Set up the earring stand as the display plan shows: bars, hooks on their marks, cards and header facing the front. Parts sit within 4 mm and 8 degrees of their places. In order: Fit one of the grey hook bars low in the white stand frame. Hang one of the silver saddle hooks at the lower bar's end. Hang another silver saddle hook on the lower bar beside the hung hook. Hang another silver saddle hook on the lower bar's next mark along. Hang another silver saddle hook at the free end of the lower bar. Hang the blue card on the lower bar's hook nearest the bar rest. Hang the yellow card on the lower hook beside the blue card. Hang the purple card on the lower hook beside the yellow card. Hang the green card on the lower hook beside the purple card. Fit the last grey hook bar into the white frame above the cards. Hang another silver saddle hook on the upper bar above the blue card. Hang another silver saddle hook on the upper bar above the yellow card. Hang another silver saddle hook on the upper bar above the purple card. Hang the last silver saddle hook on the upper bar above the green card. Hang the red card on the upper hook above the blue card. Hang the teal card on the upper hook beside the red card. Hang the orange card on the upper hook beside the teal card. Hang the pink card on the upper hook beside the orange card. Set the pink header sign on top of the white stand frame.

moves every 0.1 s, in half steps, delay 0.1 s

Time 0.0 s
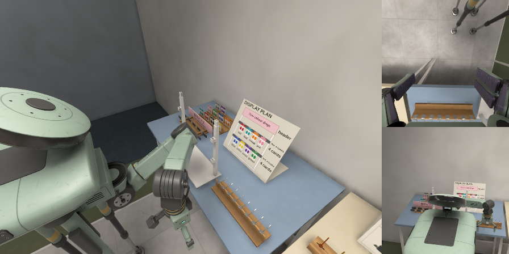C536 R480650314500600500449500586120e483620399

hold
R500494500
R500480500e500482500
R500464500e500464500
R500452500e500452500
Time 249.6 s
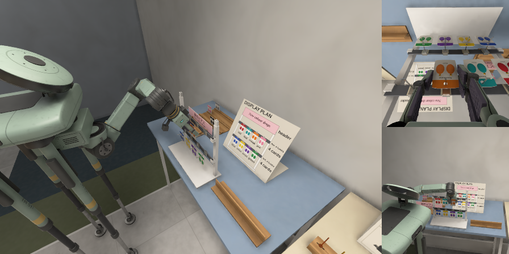C536 R492622412546584528451499587053e420593471

hold
R496492497
R491480495
R481466489
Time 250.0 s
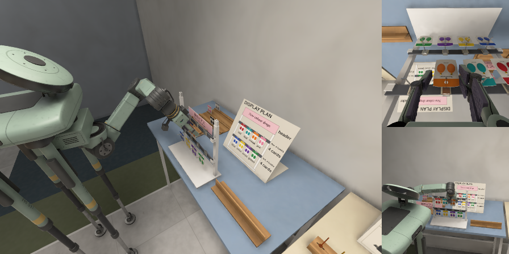C536 R491621411546584528451498587058e420592470

R474454484
R475450488
R486452502
R506456527500504500500
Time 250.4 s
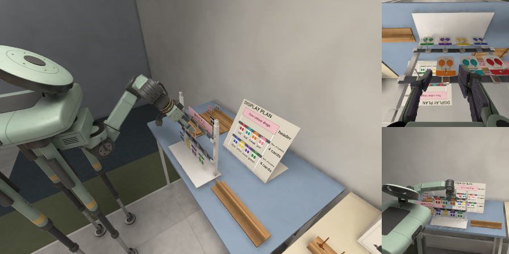C536 R487612409547584528451499587058e419589469

R526456558498506500500
R541458585498508500500
R545464597498508500500
R546470605500510500500
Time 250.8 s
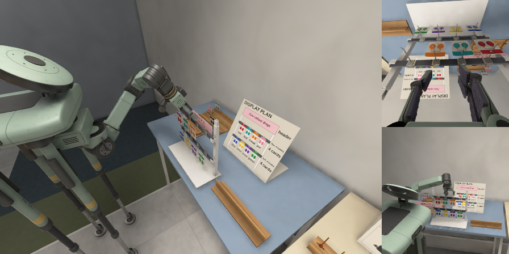C536 R493603422548585524455500589058e415589472

R539476607500510500500e485528532
R530482613500508500500
R516492615500506500500
R502502615500506500500
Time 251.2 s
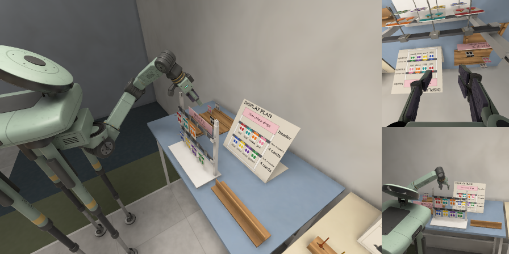C536 R500599444548585520461500592058e412595479

R490512616
R484524613498502500500
R484534611
R491544610e464548537
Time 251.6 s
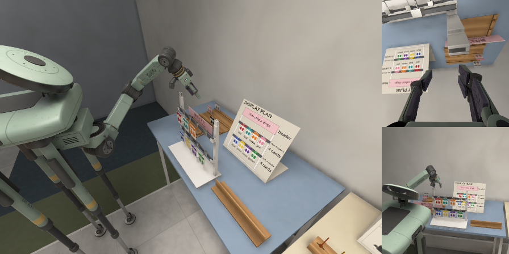C536 R498602468549585518464501593058e403602487

R499550605502496500500e469550532
R508558604502494498500
R514560599502494498500
R521564598502492498500
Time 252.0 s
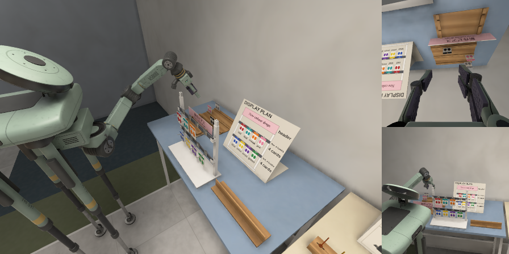C536 R498613489549585520461501592058e397611494

R525566594503492496500
R528570591503492496500
R526574588503492494500
R526574585503492494500
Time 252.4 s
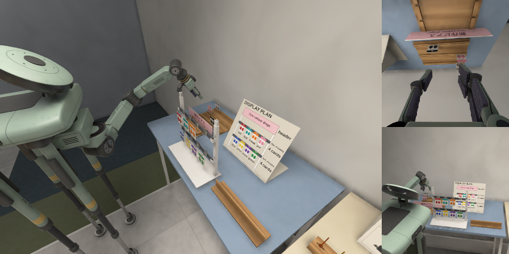C536 R504629511549584523456501590058e395622498

R524578584503492494500
R529582581503492496500e507550505
R530586577505494497500e512550504
R535586566505496497500e522550499
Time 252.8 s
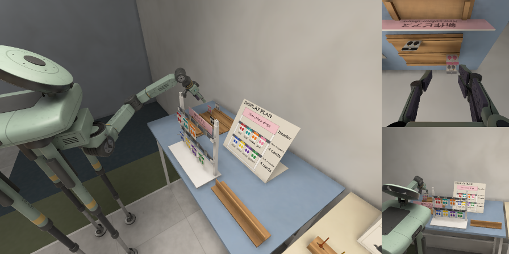C536 R509646528550582527452500588058e396632499

R541586554e529544494
R541576538
R531552523
R519526509500498498500
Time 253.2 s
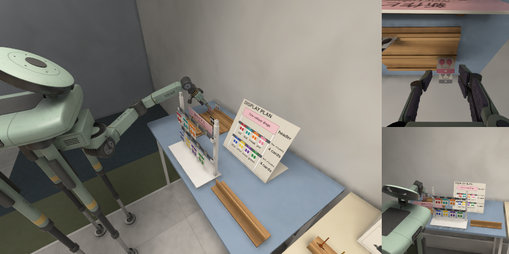C536 R516660536550582528451500587058e401638498

hold
R504502501
hold
hold
hold
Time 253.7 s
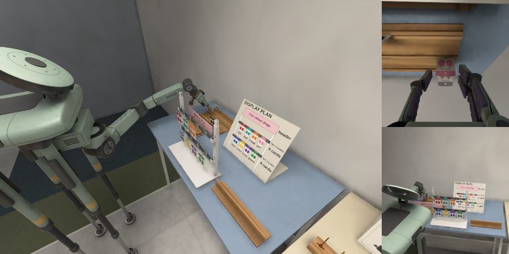C536 R517662537551581529451500587058e403640498

R504508503502500498500
R509518505503500496500
R517532510503500496500
R522538513
R521534511
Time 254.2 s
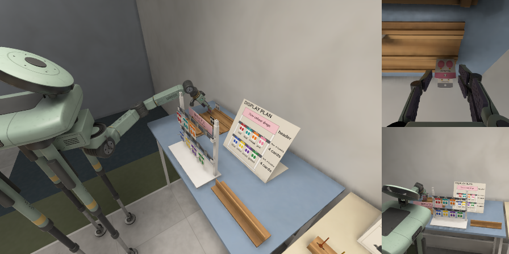C536 R519666538552580530451500587058e403642498

R515524508
R507512505
hold
R500500500
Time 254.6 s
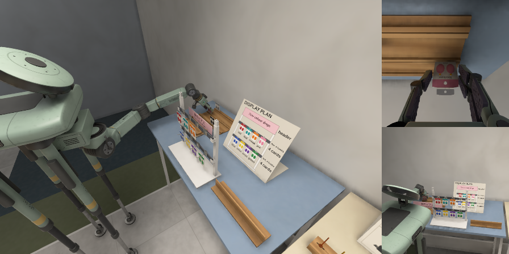C536 R522671540552580530451500587058e406644496

R500500498500500500487
R500500500
hold
hold
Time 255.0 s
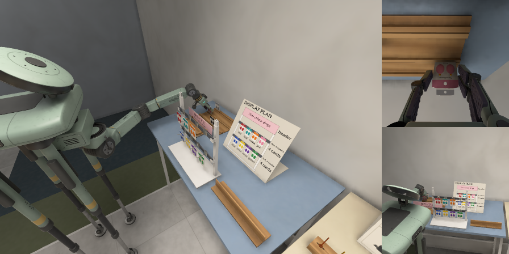C536 R522671540552580530451500587052e406644496

hold
hold
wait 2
R500486500
R498470498
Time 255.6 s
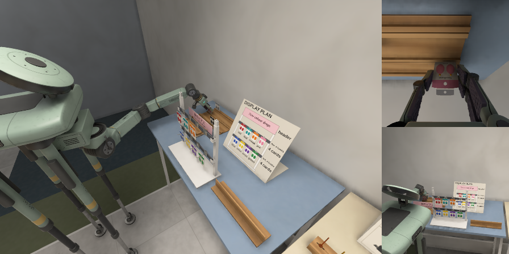C536 R522670540552580530451500587051e406643496

R496448497
R495434495
R486434488
R471446478
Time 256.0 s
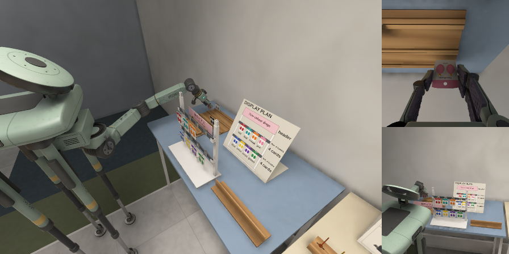C536 R521658539552580530451500587051e406637496

R449456459498500502500
R432458440497502504500e434490521
R419462428497502506500e428496520
R416470425497502506500
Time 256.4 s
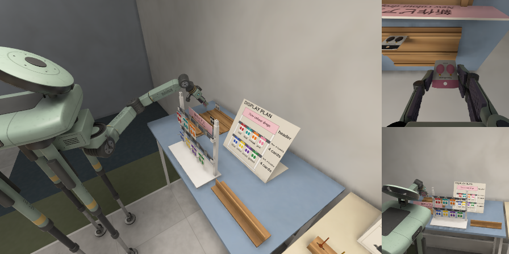C536 R508650528552580530451499587051e393635500

R416476423495502507500
R420476422
R419474418497502506500
R419478418497502506500e451488503
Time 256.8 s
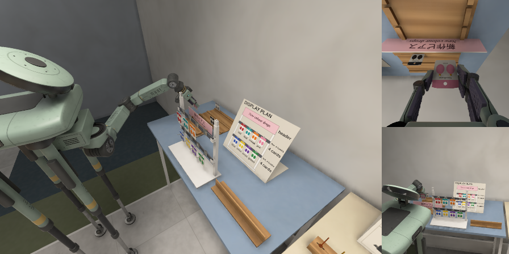C536 R494645514550582528452499587051e383633502

R421478416497502508500e455490502
R425480415499502508500e460488500
R428480409499502506500
R433480406499502506500
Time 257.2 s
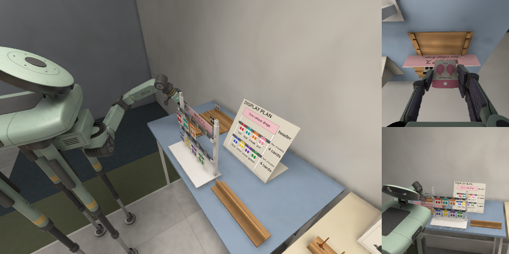C536 R478640497547584528453497588051e373631503

R439482405497502506500e473460492
R443484401497504506500e469446488
R450486396e484448488
R459486393497504504500
